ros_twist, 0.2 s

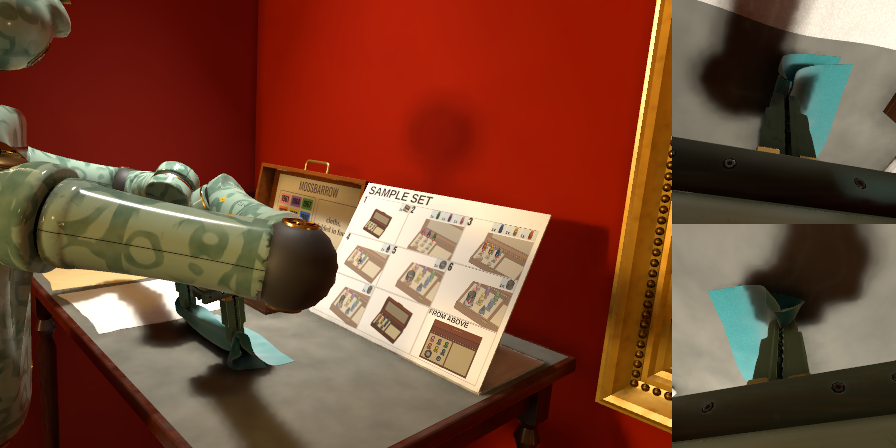R 433 -123 858, 12 1 -99, -99 -9 -12, 2. L 422 60 859, 12 0 -99, 99 9 12, 2. Base. Camera 86 -869 1200, 57 80 -19, 82 -57 5

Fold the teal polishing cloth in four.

right_twist: {linear: {x: -0.062, y: -0.006, z: -0.065}, angular: {x: 0.02, y: -0.08, z: 0.00}}
right_gripper: {position: 0.000}
left_twist: {linear: {x: -0.065, y: -0.004, z: -0.068}, angular: {x: 0.00, y: -0.09, z: 0.00}}
left_gripper: {position: 0.001}
cmd_vel: {linear: {x: 0.000, y: 0.000}, angular: {z: 0.00}}
